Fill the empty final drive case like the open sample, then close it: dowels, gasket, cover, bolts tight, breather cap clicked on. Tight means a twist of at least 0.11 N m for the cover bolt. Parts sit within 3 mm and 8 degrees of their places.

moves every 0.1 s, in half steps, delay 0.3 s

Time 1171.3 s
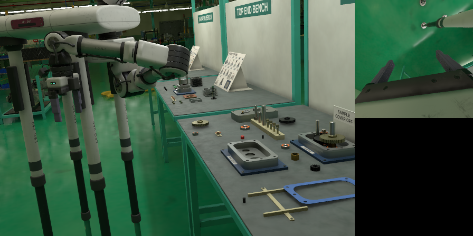C514 R406562536500600500525500597110e494526542

hold
hold
hold
B499502500
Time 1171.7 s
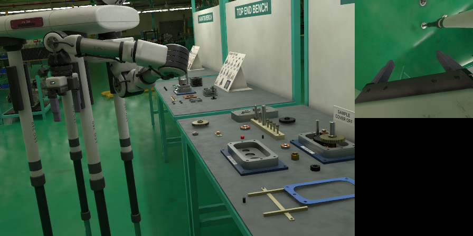C514 R406562537500600500525500597110e493526542

B495508500
B491515500
B489518500
B492513500
hold
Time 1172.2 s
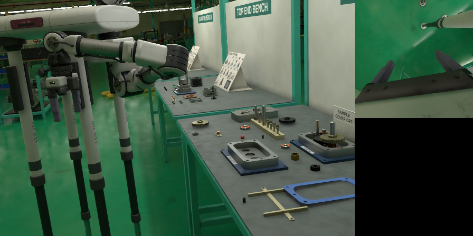C514 R406562538500600500525500597110e493526543

hold
hold
hold
hold
